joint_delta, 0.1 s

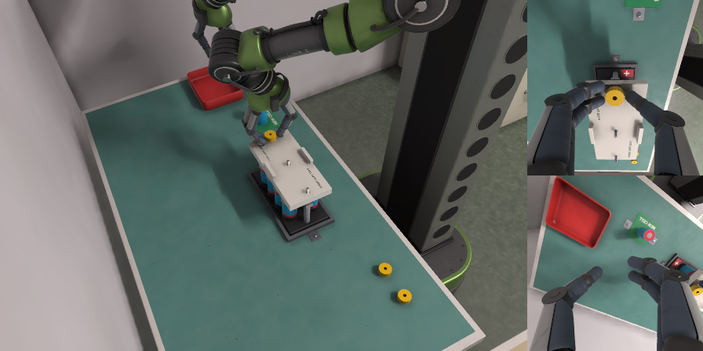R joints 1 -20 103 -36 -62 -115, 363 -285 904, 0 0 -100, -58 82 0, 35, tips 0 -26 145, 12 26 146, -12 26 146. L joints -40 14 55 22 -102 32, 345 -52 833, 1 -1 -100, -99 10 -1, 28, tips 0 23 146, 12 -23 147, -12 -22 146. Torso joints 829. Base. Camera 635 618 1557, -24 -60 -76, -90 43 -6

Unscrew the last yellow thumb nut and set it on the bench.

R500500500500500500501t500500500i500500500m500500500 L437533452273447163499t500500500i500501500m500501500 B500500500
